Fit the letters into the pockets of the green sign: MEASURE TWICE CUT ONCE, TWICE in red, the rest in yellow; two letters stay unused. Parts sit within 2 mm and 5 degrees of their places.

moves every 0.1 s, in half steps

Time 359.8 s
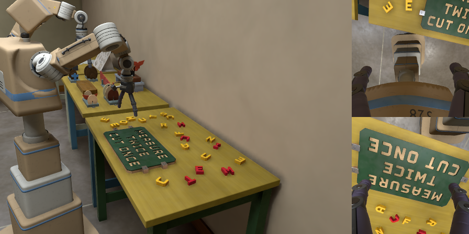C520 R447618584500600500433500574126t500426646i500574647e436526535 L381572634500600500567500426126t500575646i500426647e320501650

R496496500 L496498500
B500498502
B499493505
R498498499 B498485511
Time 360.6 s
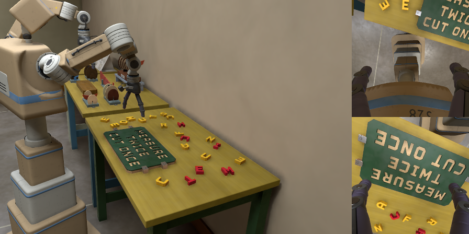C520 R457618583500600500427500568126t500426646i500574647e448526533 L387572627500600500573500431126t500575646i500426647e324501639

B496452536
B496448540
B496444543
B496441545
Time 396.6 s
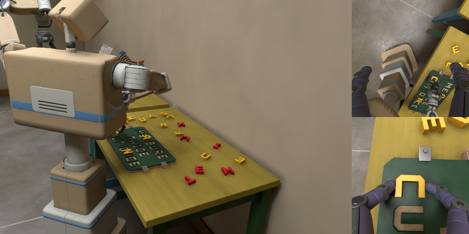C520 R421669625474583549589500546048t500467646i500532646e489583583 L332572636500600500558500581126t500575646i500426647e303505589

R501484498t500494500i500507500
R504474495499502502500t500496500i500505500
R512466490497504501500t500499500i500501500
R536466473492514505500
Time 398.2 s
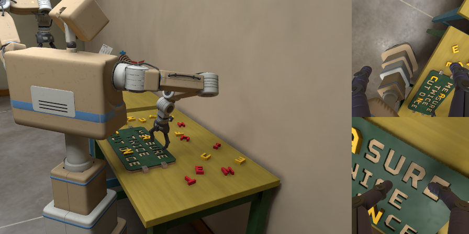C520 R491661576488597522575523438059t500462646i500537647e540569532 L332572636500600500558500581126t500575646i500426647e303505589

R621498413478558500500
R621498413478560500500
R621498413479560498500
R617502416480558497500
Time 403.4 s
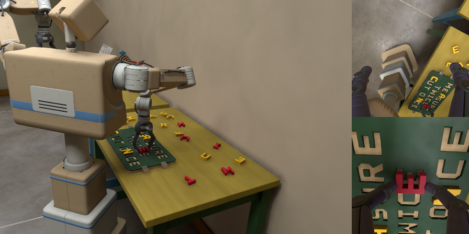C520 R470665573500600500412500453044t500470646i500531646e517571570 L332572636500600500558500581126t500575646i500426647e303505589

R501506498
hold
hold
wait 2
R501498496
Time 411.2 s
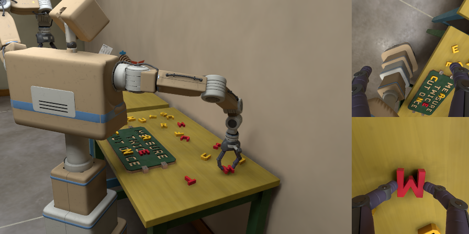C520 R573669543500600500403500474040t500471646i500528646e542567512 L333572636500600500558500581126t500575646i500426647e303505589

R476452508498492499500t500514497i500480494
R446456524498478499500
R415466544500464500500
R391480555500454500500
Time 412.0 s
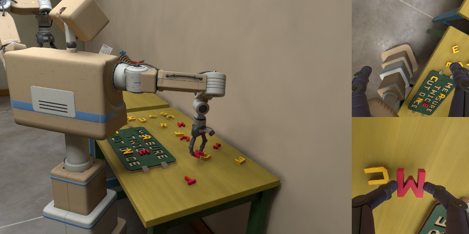C520 R534661564501600500433501426040t500472646i500528646e542564516 L332572636500600500558500581126t500575646i500426647e303505590

R373496565501448503500e491494603
R373498563501448503500
R374498561499448502500
R373498563499446502500
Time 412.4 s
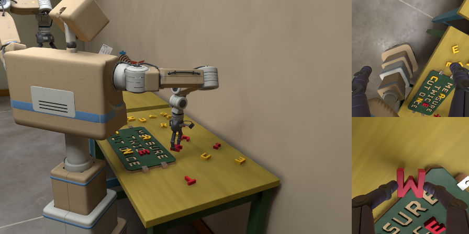C520 R508661577501600500466500406040t500472646i500528646e538563539 L332572636500600500558500581126t500575646i500426647e303505589

R375496564502446501500
R376496562502448501500e429498619
R377496560499448502500
R376498562499448502500
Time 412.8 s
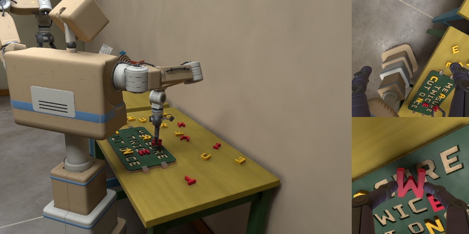C520 R482661591500600500504500400040t500472646i500528646e523563564 L332572636500600500558500581126t500575646i500426647e303505589

R373498563499446502500
R378502561502448501500
R387508555502452501500
R414514540502464501500
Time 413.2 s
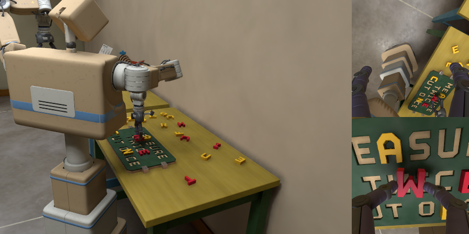C520 R457662604500600499539499408040t500472646i500528646e501566581 L332572636500600500558500581126t500575646i500426647e303505589

R445518526502476501500
R476516512
R493512502
hold
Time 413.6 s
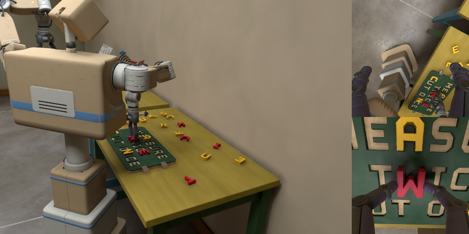C520 R452666606500600500546500411040t500472646i500528646e493568585 L332572636500600500558500581126t500575646i500426647e303505589

R503500497502500501500
hold
R501498498
hold
R503500497
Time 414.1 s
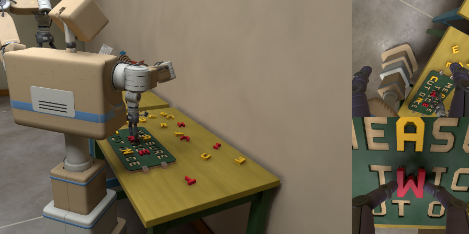C520 R452666606500600500546500411040t500472646i500528646e493569585 L332572636501600500558500581126t500575646i500426647e303505589

R504504495502498501500
R504506495
R503508497
R501508498
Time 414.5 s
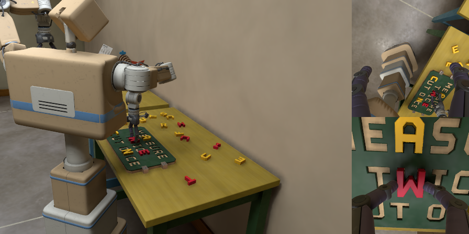C520 R452668606500600501547501412040t500472646i500528646e493570584 L332572636500600500558500581126t500575646i500426647e303505589

R501508498
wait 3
R501500496t500507498i500490498
Rt500501500i500499500
Rt500498500i500502500
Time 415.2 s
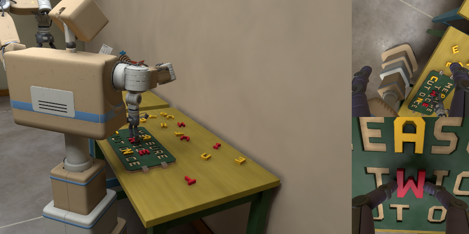C520 R452669606500600501547501412042t500471646i500529646e493570584 L332572636500600500558500581126t500575646i500426647e303505589

R501496498t500496500i500504500
R501490498t500495500i500505500
R501480496t500495500
R508472495t500498500
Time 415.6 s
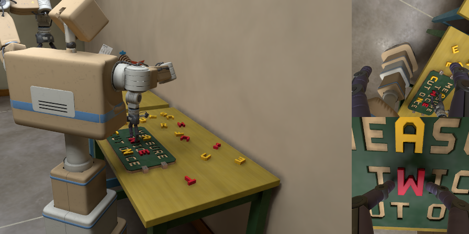C520 R453666606500600501547501412052t500465646i500534646e493569584 L332572636500600500558500581126t500575646i500426647e303505589

R523466490500498500500i500501500
R555468480500492500500e548468482
R586476471500488500500
R612486464500486500500
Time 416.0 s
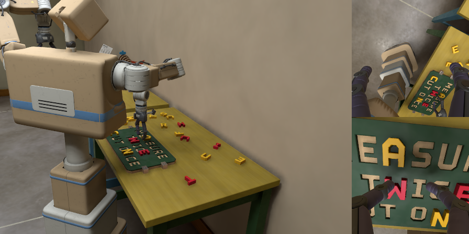C520 R466661602500600502552502415052t500465646i500534646e504563580 L332572636501600500558500581126t500575646i500426647e303504589

R625494458498484499500
R626498456498484499500
R629498455498484499500
R626498456500484500500
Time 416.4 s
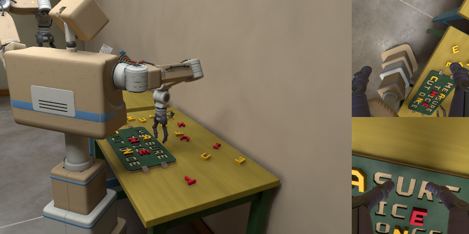C520 R492661593499600501562501421052t500465646i500534646e523561564 L332572636501600500558500581126t500575646i500426647e302505589

R628498457500482500500
R630498457500482500500
R627498459498482499500
R625498458499484497500e534512423
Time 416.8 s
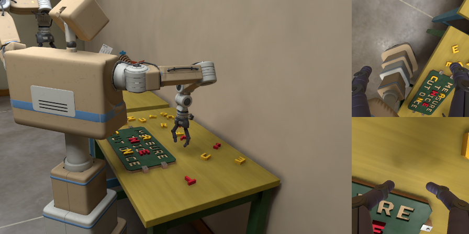C520 R520661585499600500571501430052t500465646i500534646e536560545 L332572636500600500558500581126t500575646i500426647e302505589

R623498457499484497500e525516428 Le510502502
R621504458501484498500e516512442
R616510461501484498500e510504463
R584520470501486498500
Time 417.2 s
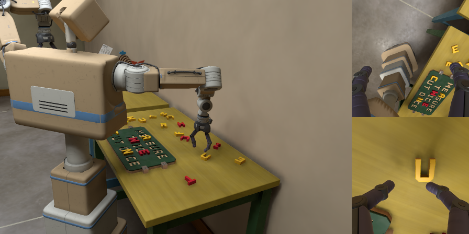C520 R545663576499600500578501438052t500465646i500534646e540562532 L332572636500600500558500581126t500575646i500426647e303505589

R557524481501490498500
R524522492
R506516496
R498508499
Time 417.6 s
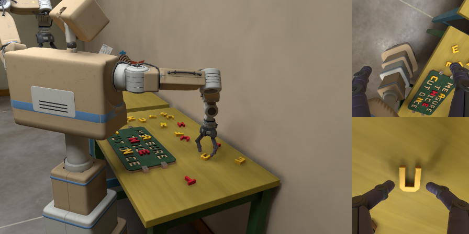C520 R550668575499600500580501440052t500465646i500534646e540564532 L332572636500600500558500581126t500575646i500426647e303505589

hold
hold
hold
R496504500
R496512500
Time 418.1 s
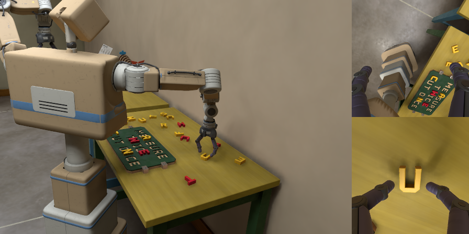C520 R550669575500600500580501440052t500465646i500534646e540565532 L332572636500600500558500581126t500575646i500426647e303505589

R496514500
R498512499498500499500
hold
hold
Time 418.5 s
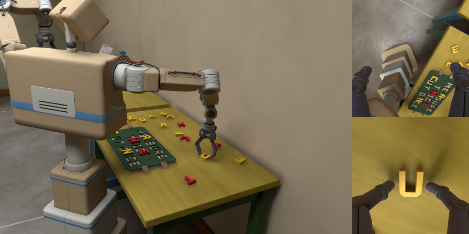C520 R550672575500600500580500440052t500465646i500534646e539566534 L332572636500600500558500581126t500575646i500426647e303505589

hold
hold
R497498497503500499500t500505500i500495500
R497500497
Rt500505500i500495500
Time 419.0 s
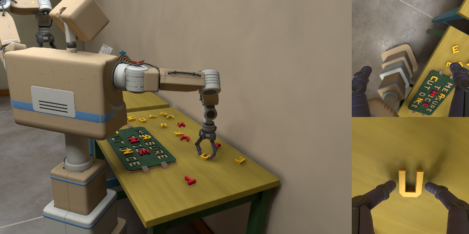C520 R550672575500600501580500440046t500469646i500531647e540566533 L332572636500600500558500581126t500575646i500426647e303505589

Rt500505500i500495500
Rt500505500i500495500
Rt500505500i500495500
R499486497t500501500i500499500
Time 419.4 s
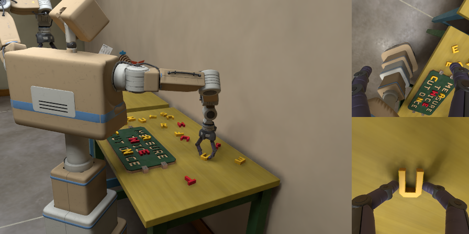C520 R550672575500600501580500440037t500473646i500527647e540566533 L332572636500600500558500581126t500575646i500426647e303505589

R496472499t500505498i500492498
R489458500500502500500t500510497i500485496
R477452504500504500500t500514495i500480493
R446456512500510500500t500513496
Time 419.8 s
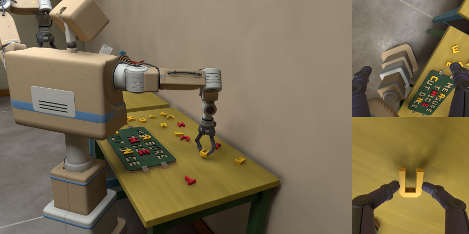C520 R548665576500600501579500439034t500475646i500526646e540563531 L332572636500600500558500581126t500575646i500426647e303505589

R416466519500516500500t500514496i500480494
R392480525500520500500
R380492529499522502500
R373498529499524502500t500513496
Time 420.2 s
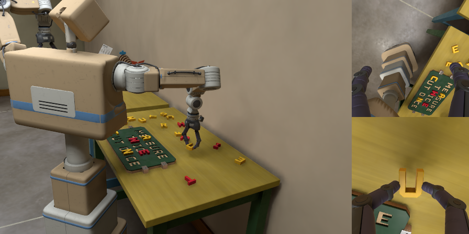C520 R527661581501600501570500429034t500475646i500526646e539562536 L332572636500600500558500581126t500575646i500426647e303505589

R373498529499524502500e471502581
R373496529499524502500
R375496530500524500500
R376502528500524500500
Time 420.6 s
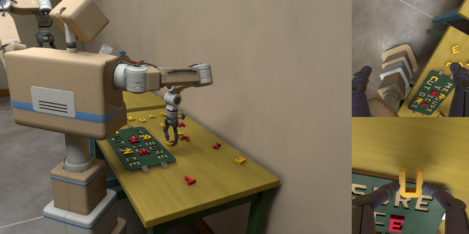C520 R501661587501600501557500418034t500475646i500526646e532563553 L332572636500600500558500581126t500575646i500426647e303505589

R386508525499522502500
R412514518499516502500
R442520512501512503500
R474518505502506501500
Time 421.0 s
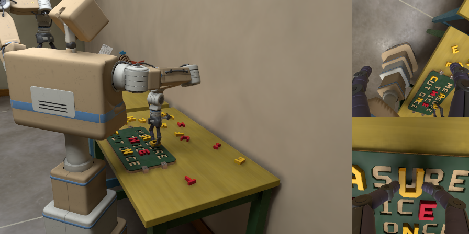C520 R482664592500600500547500412034t500475646i500526646e521568567 L332572636500600500558500581126t500575646i500426647e303505589

R494512500
R501504498
R501500498
hold
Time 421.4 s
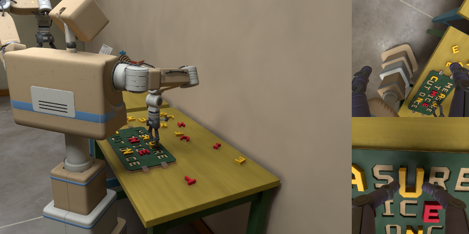C520 R481666592500600500546500411034t500475646i500526646e520569568 L332572636500600500558500581126t500575646i500426647e303505589

hold
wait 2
R501498496
R504498495
hold
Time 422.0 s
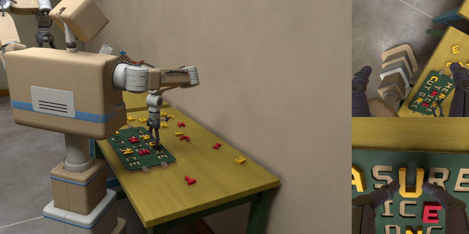C520 R481666592500600501546500411034t500475646i500526646e520569567 L332572636500600500558500581126t500575646i500426647e303505589

hold
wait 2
R500500500
R500504500
R501508498
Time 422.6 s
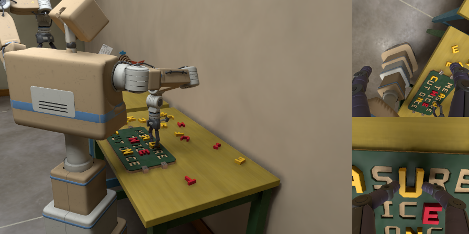C520 R481667592500600500546500411034t500475646i500526646e520570567 L332572636500600500558500581126t500575646i500426647e303505589

R501508498
R501508498
hold
R499502497
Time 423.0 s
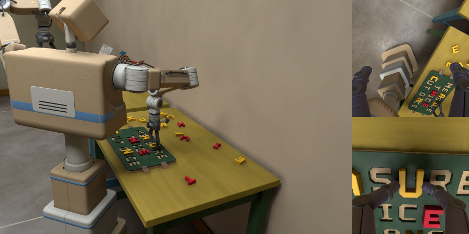C520 R481669592500600501546500411034t500475646i500526646e520571567 L332572636500600500558500581126t500575646i500426647e303505589

hold
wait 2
R501498498t500506498i500489497
R501500498t500499500i500499500
Rt500498500i500502500
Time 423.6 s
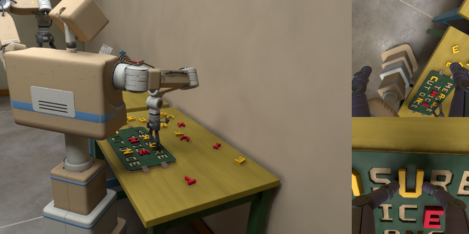C520 R481669592500600501546500411035t500474646i500526646e520571567 L332572636500600500558500581126t500575646i500426647e303505589

R501496498t500497500i500504500
R501488498t500496500i500505500
R501480496t500497500
R508472495501500498500t500498500i500502500
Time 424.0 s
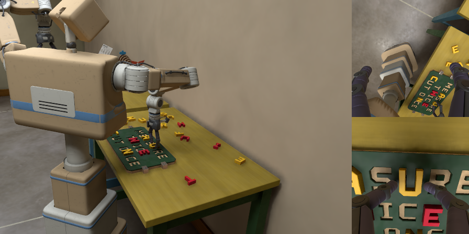C520 R482667592500600501546500411044t500470646i500531647e520570567 L332572636500600500558500581126t500575646i500426647e303505589

R522466493503498497500t500499500
R554468486507496494500t500499500e532472467
R587476480510494491500e547472445
R611486472511492489500t500499500
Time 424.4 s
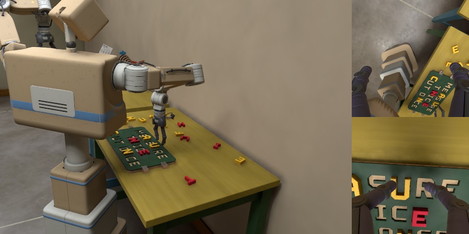C520 R492661590505600505549502413046t500469646i500531647e527565560 L332572636501600500558500581126t500575646i500426647e303504589

R623494470511490487500
R630498468513490483500
R627498469513490483500
R628498467513490483500
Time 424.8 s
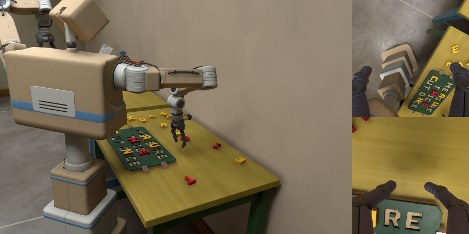C520 R519661584514598514555504417046t500468646i500531647e538564539 L332572636500600500558500581126t500575646i500426647e303505589

R628498467513490483500
R625498470513490483500
R627498469511490483500
R627498469512490481500
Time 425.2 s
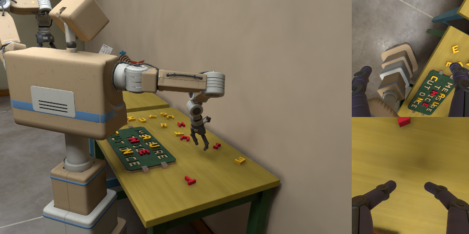C520 R546661578523594524561505421046t500468646i500531647e542565517 L332572636500600500558500581126t500575646i500426647e303505589

R627498469513490482500
R627498471513490482500
R624498472512490481500
R620504473511490483500
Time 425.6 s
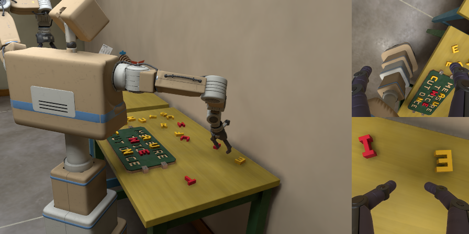C520 R574661573533589533567503426046t500468646i500531647e541566505 L332572636500600500558500581126t500575646i500426647e303505589

R615510473511492483500
R584518483508494486500
R554524488506494489500
R523524496
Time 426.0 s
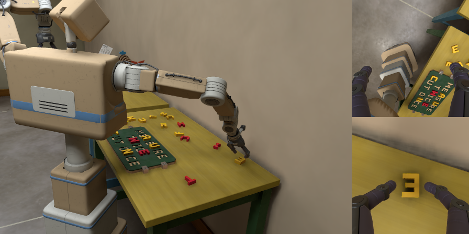C520 R594665568539583539571500429046t500468646i500531647e541568507 L333572636500600500558500581126t500575646i500426647e303505589

R504516500
R496508500
hold
hold
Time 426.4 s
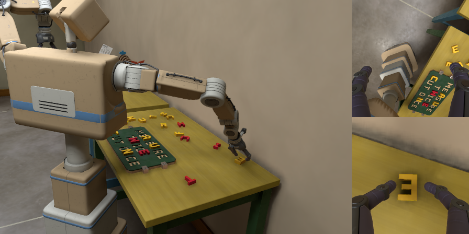C520 R594668568539583540571500430046t500468646i500531647e541570509 L332572636500600500558500581126t500575646i500426647e303505589

hold
hold
R497496501
R495494502
hold
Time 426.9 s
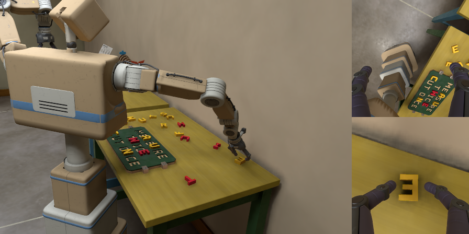C520 R594668569539583540571500430046t500468646i500531647e541570509 L332572636500600500558500581126t500575646i500426647e303505589

hold
hold
R496504499t500501500i500498500
R496512499t500506499i500491498
R497516497501500498500t500502500i500497500
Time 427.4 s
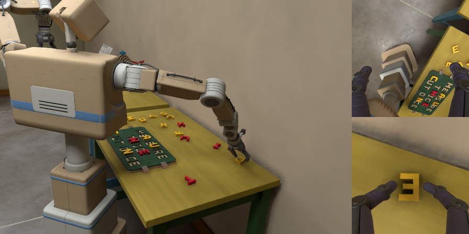C520 R594670569539583540571501430039t500471645i500527646e541570510 L332572636500600500558500581126t500575646i500426647e303505589

R499512497t500507499i500490498
Rt500500501i500502501
R496498499
hold
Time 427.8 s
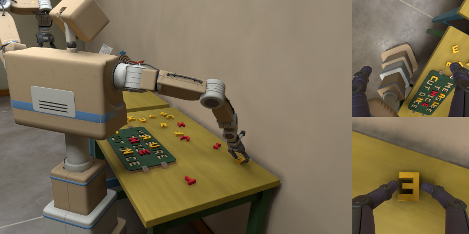C520 R594672568540582540571500430038t500472646i500527646e541571511 L332572636500600500558500581126t500575646i500426647e303505589

hold
R498498499t500505500i500495500
R498500499i500495500
R498498499499500502500t500506500i500495500
Rt500505500i500495500
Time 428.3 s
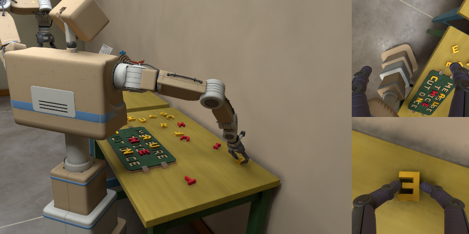C520 R594672568539583540571500430029t500477646i500523646e541572512 L332572636500600500558500581126t500575646i500426647e303505589

Rt500505500i500495500
Rt500502499i500497499
R498486499t500507497i500490496
R496472499t500512495i500483493
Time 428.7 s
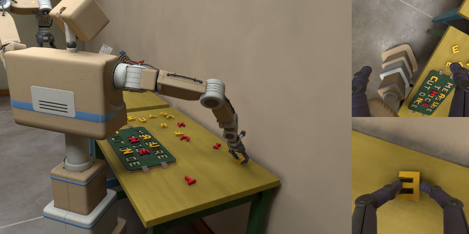C520 R594671568539583540571501430026t500479646i500522646e541571511 L332572636500600500558500581126t500575646i500426647e303505589

R492458499501506503500t500513495i500481493
R481450499503514510500t500513495
R460454500507532526500
R438464500510552540500
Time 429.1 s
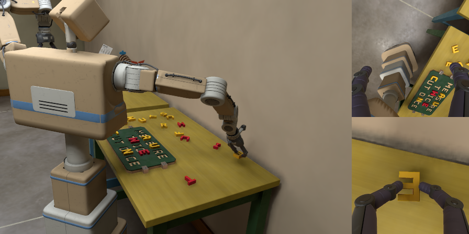C520 R590663568536585538562508422024t500480645i500521646e541567505 L332572636500600500558500581126t500575646i500426647e303505589

R420480502509568549500
R411490503507578554500
R407496503503586553500
R407496503498588551500
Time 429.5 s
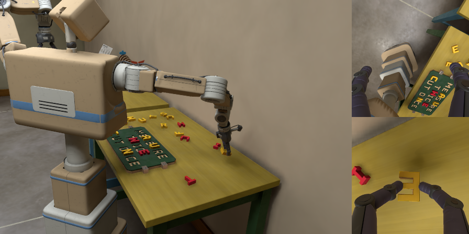C520 R572661569522594527507527404024t500480645i500521646e541566505 L332572636500600500558500581126t500575646i500426647e303505589

R405496502495590547500
R405496502491590546500
R408498501488590543500e506498547
R406498500482592540500e502496550
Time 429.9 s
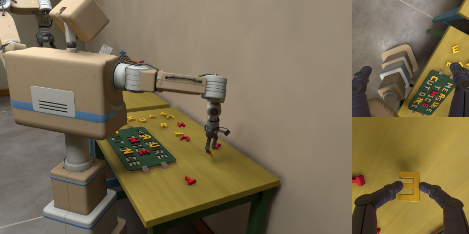C520 R553661569503599514441513421024t500480645i500521646e542565512 L332572636500600500558500581126t500575646i500426647e303505589

R408498501478590535500
R405498502473592532500
R405498502470592529500
R408498501467590526500
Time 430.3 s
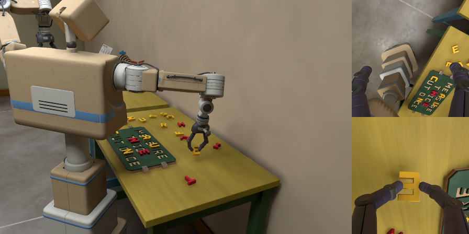C520 R534661569485599500404486474024t500480645i500521646e542566522 L332572636500600500558500581126t500575646i500426647e303505589

R408498501462590522500
R409498502458588520500
R408500501453588516500e488518560
R408500501450586513500e486518554
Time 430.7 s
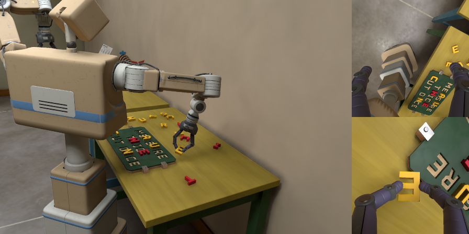C520 R514661569467594486413476542024t500480645i500521646e540569532 L332572636500600500558500581126t500575646i500426647e303505589

R412502501447580510500e482520557
R416510500448574508500e479522554
R436516499457556505500e480524546
R458518499473536503500
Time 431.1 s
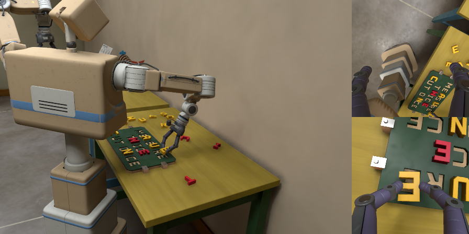C520 R497663570453584475447495584024t500480645i500521646e536574542 L332572636500600500558500581126t500575646i500426647e303504589

R479518498487518501500
R494512500
R498506499
R499500497
